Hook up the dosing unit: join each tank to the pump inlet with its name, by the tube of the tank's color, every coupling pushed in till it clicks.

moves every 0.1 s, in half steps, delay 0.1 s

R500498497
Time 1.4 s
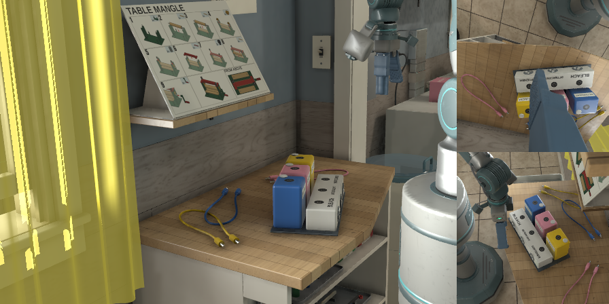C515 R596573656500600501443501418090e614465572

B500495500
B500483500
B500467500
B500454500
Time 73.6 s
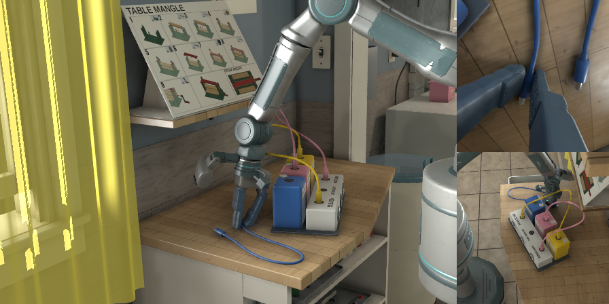C515 R496653622481598493408480467012e558510607

hold
hold
hold
R497484484
R494466465500496497500
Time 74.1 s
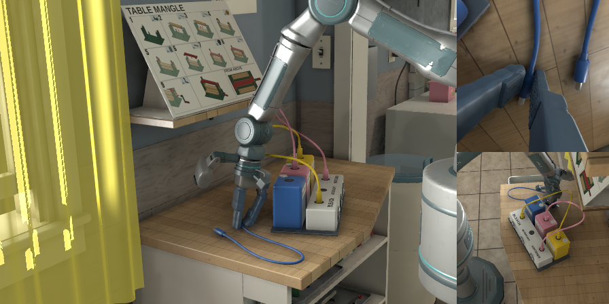C515 R496653622481598493408480467012e558510607

R503448445497484487500
R520440434494470474500
R536436425493462467500
R546434419493462464500
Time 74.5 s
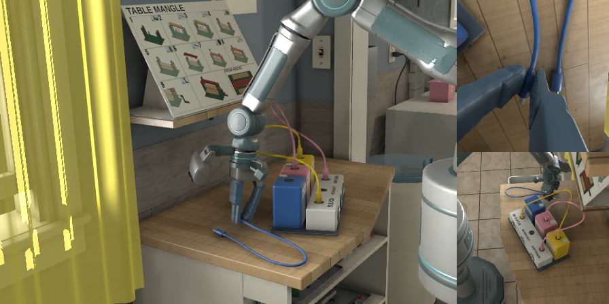C515 R497645611491599490410488457012e559505600

R555436419495462463500
R562436424496462461500
R567436427497462463500
R571436429497462463500
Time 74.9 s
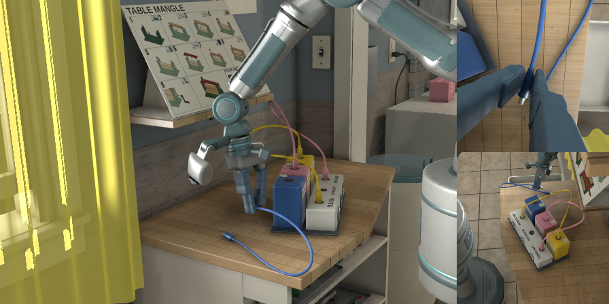C515 R507632595520597489425508434012e560500590

R575436434498460460500
R577434440496460459500
R575434449498460457500
R573438462498458457500
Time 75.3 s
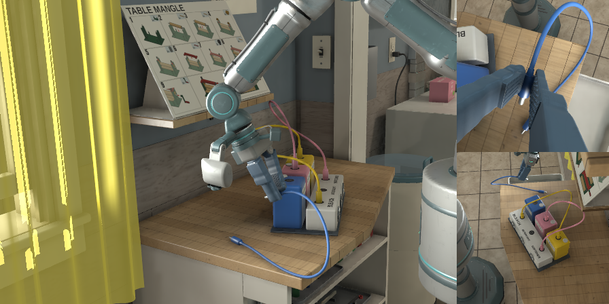C515 R522619581547588498451524416012e561497579

R566442478499458456500
R557448496501458457500
R545456522501458457500
R535462544502458459500
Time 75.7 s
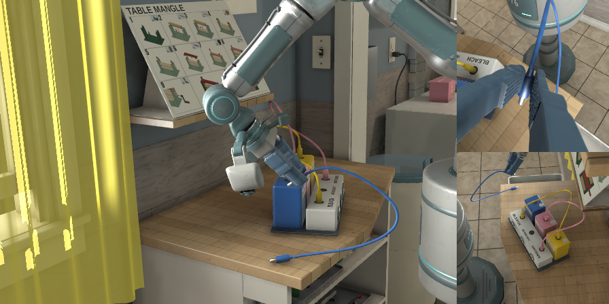C515 R535607576569571516487534407012e561498570

R522470563502460459500
R512476573503460458500
R503482584505458459500
R498488591505458459500
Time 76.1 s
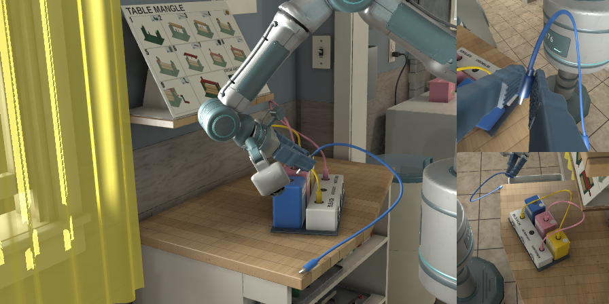C515 R539601587579548539525533409012e557503568

R494494595505458459500
R489500596503458458500
R485508594503460458500
R484516587503460461500
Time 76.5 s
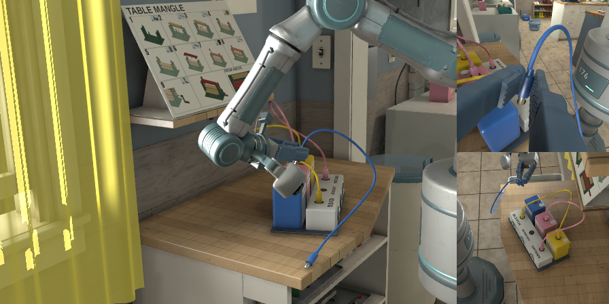C515 R537600607574523563559523423012e551512570

R486524573503464463500
R487530553501468467500
R492534533502478477500
R497534518500488487500
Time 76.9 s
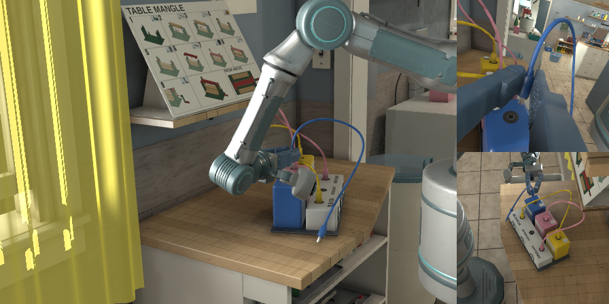C515 R534605622559503580580505441012e546522572

R502522509499494496500
hold
R503498500
hold
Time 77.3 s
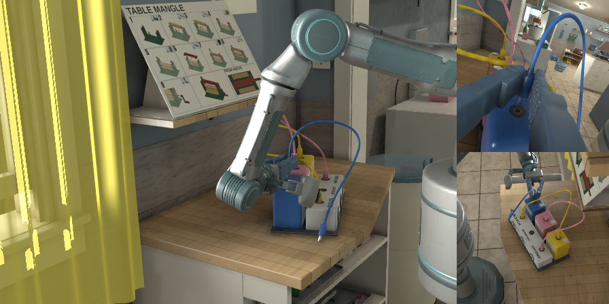C515 R533610624554500584584500446012e544527572

hold
hold
hold
hold
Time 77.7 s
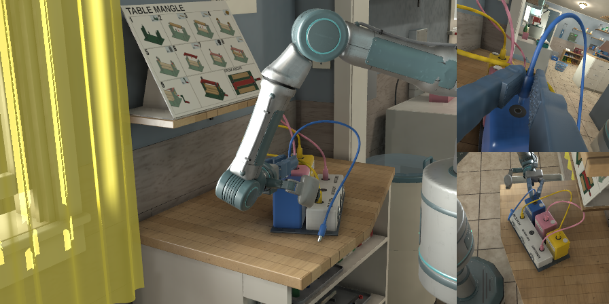C515 R533610624555500584584500445012e544526572

hold
R503506500
R503514500
R501516502
R501514502
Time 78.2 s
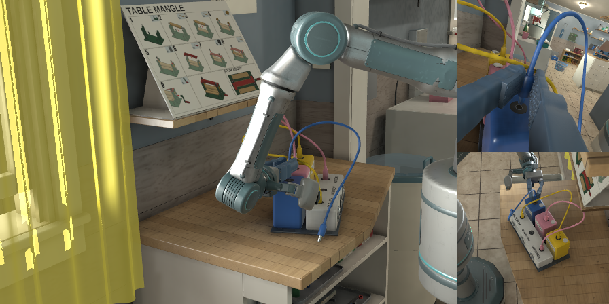C515 R533612624555500584584500445012e543528571

R503514500
R503516500
R504512502
R504508502
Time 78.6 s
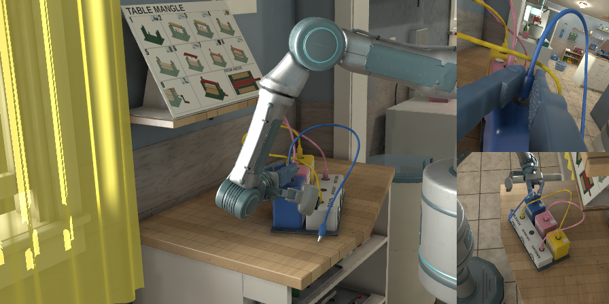C515 R533615624555500584584500445012e542531571

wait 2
R505500503499500498510
R507496505499500498506
R508494506
R508492509
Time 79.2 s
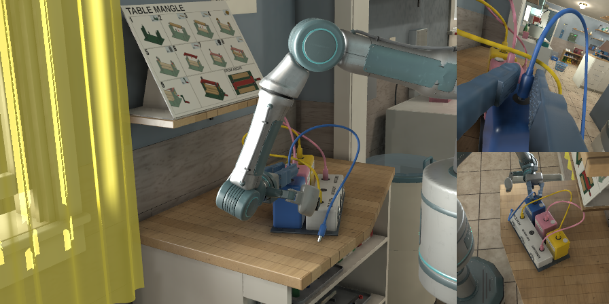C515 R533615624554500584584500446018e542531571

hold
hold
R501496502501500502482
hold
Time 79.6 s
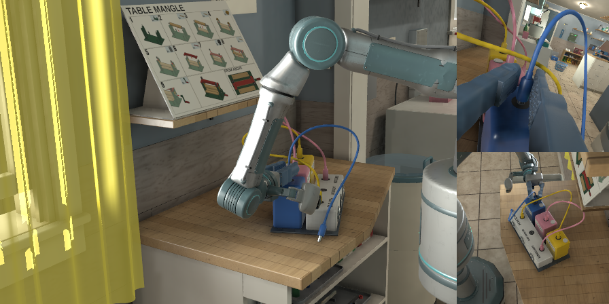C515 R533615625555500584584500445015e542530572

hold
hold
R503498500
R503506500
R503516500
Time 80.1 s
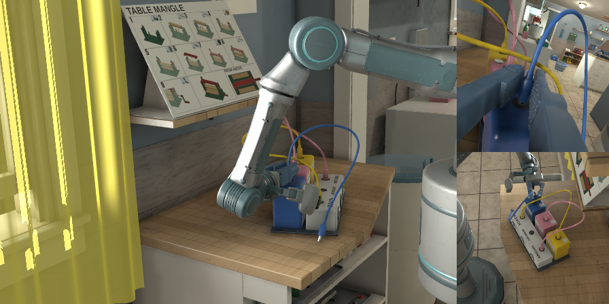C515 R533615625555500584584500445013e542531572

R503526500497500500500
R504530502
R503526503
R503520503
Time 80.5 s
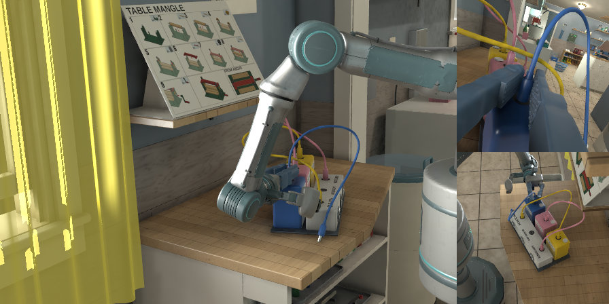C515 R533616625555498584584501445013e541533572

R503512503
R504504502
R504500502
R504498502
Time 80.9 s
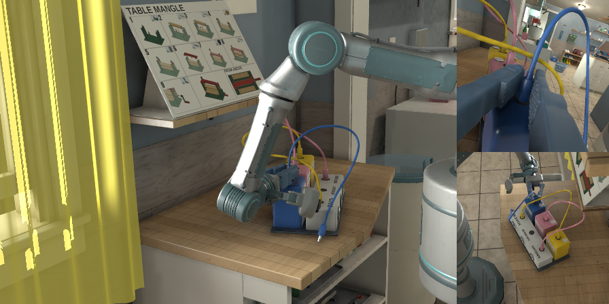C515 R533616625555498584584500445013e542533572

hold
hold
hold
R503498500498500501510
R503498500498500501508
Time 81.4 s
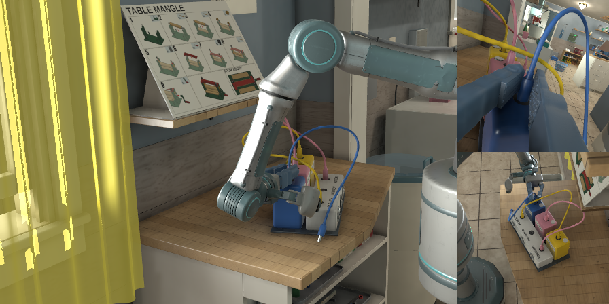C515 R533616625555499584584500445013e542532572

hold
hold
R498496494
R490494479
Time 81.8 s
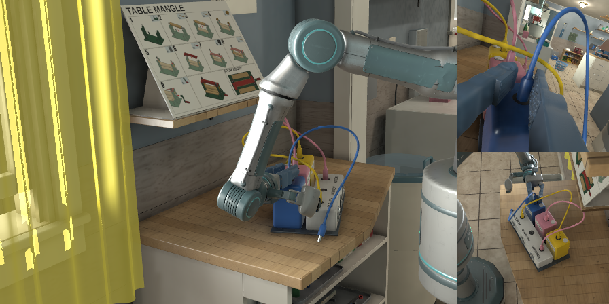C515 R533616625555500584584500445021e542532572

R486492462501506507500
R487492451503516519500
R496492449504532533500
R504496446505548549500
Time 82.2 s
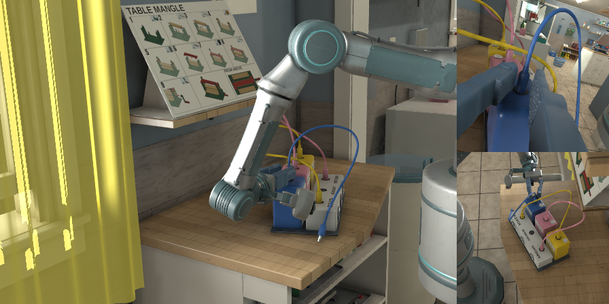C515 R531615618559503581581505441021e542532569

R509502445505558556500
R510506447507562557500
R510510447508566556500
R510512450508570553500
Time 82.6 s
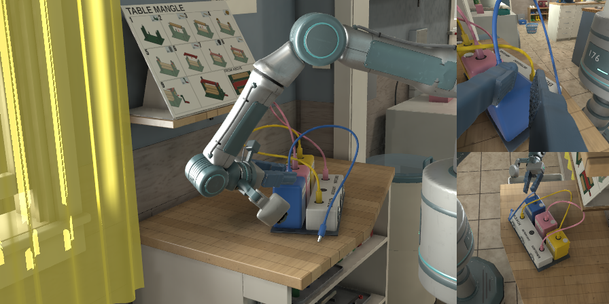C515 R531616607580526554546533417021e543528573

R507512452509572550500
R502514453512572548500
R498514454512574545500
R495516457509576542500
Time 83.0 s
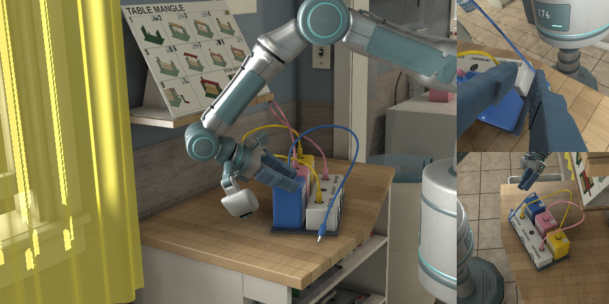C515 R532619596582555516486545412021e548518582

R493514461511578541500
R490514464513580537500
R488514468513580534500
R484514472514580532500
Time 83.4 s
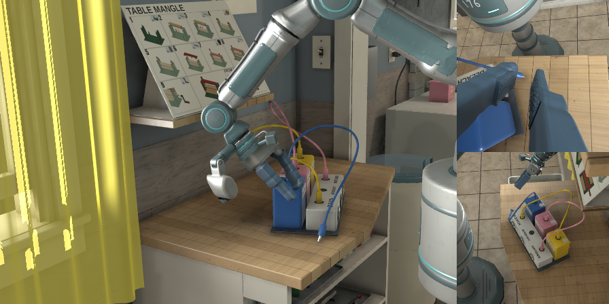C515 R530623588561576480431540440021e556505589

R484512475516580531500
R485512479516580528500
R484512485519578526500
R482512489521578524500
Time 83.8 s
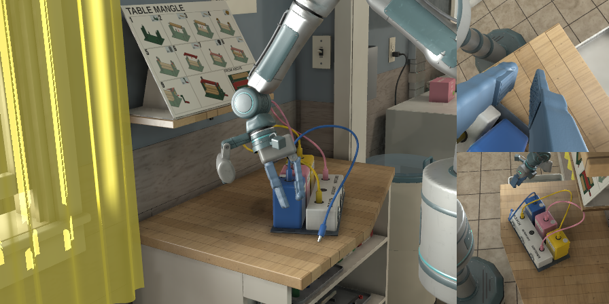C515 R526626582525590464403525494021e567493592

R482512491522578523500
R487512498525580521500
R491510505526572518500
R495506507523556515500
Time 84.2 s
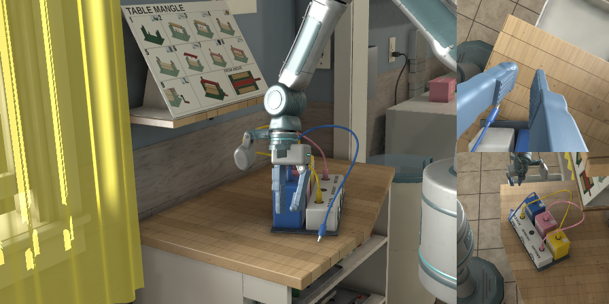C515 R522629580491596474415506552021e575484588

R498506507519546513500
R501506510519546513500
R502510512520556520500
R500510513522568529500
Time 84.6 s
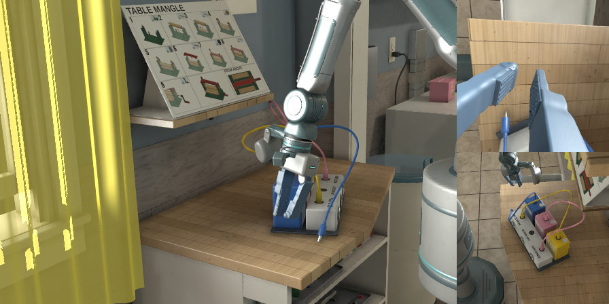C515 R521631582475597496442488580021e578482581

R503512513518574534500
R506510513515576537500
R510508515513576537500
R513506515511578535500
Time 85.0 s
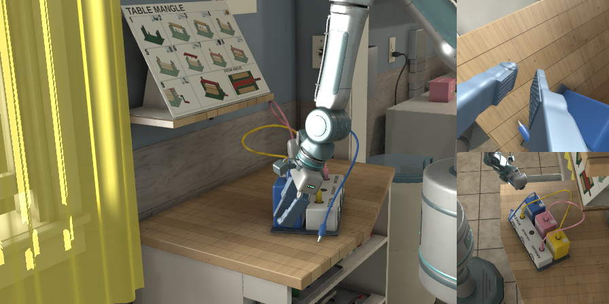C515 R521633584459587526494469595021e574485570

R517506514512580532500
R522506510512580529500
R525506508511580525500
R528506508509580523500
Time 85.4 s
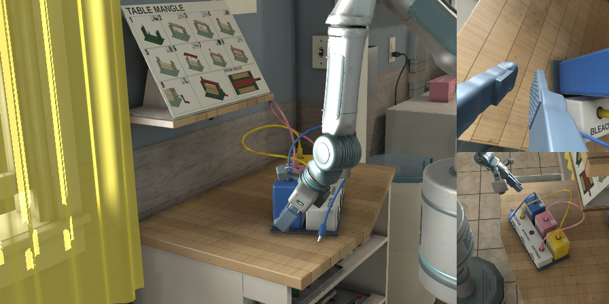C515 R524635587463574556554468578021e567494556

R529508507509582523500
R531508503510582521500
R533508498509584516500
R536508499507584515500
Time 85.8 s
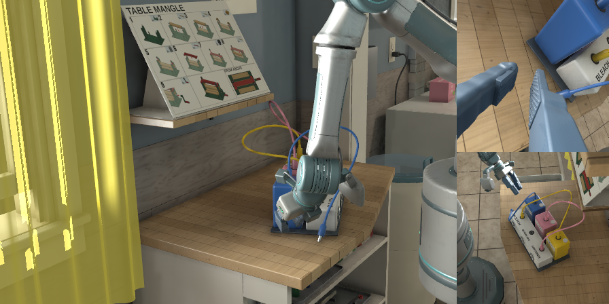C515 R529637588491565575592477531021e561503548

R536510499506584513500
R536512499506582510500
R533512498505578506500
R530514501503570503500
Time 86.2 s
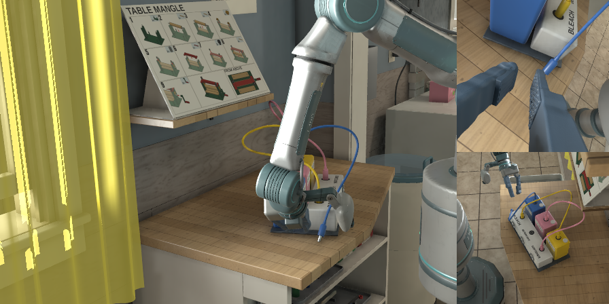C515 R536639587531562572595487470021e554512551

R528514505501552502500
R525514508503532500500
R515508506502514499500
R507502502500504500500
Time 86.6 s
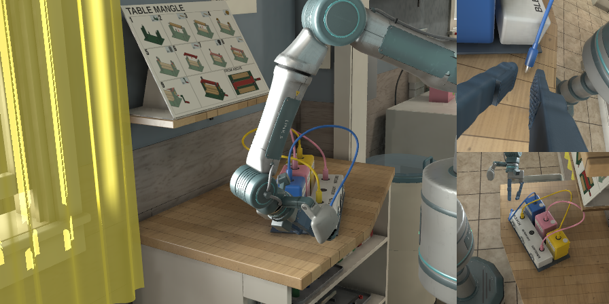C515 R542643588556562556576489436021e549518559

hold
hold
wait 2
R503498503
hold
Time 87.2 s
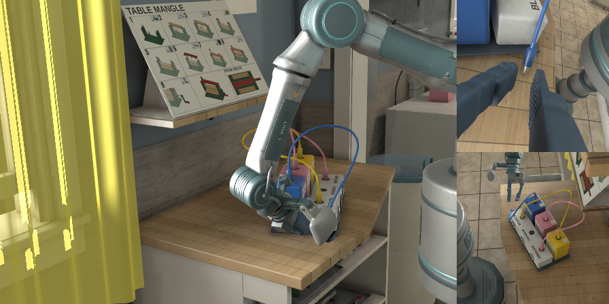C515 R542643588557561555575489434021e548519560

hold
hold
R517496517
R533496532
